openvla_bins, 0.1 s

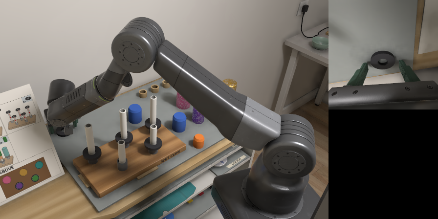R -359 61 1214, -23 48 85, -88 27 -39, 72. Base. Camera 839, 3 -79 -62

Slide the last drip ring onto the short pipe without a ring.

128 129 129 128 128 128 167 128 128 128
